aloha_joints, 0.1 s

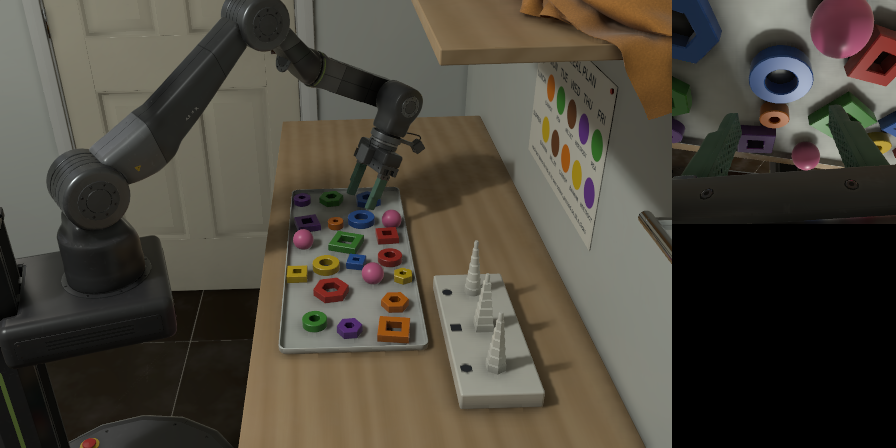R joints -17 63 54 3 89 5, 613 112 870, -43 -9 -90, 19 -98 0, 72. Torso joints 463. Base. Camera 154 -1232 1619, 25 83 -50, 95 -30 -3
[-0.297, 1.101, 0.941, 0.044, 1.552, 0.095, 0.65, 0.463, 0.000, 0.000, 0.000]

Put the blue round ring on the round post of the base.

[-0.299, 1.120, 0.943, 0.040, 1.533, 0.088, 0.65, 0.463, 0.000, 0.000, 0.000]
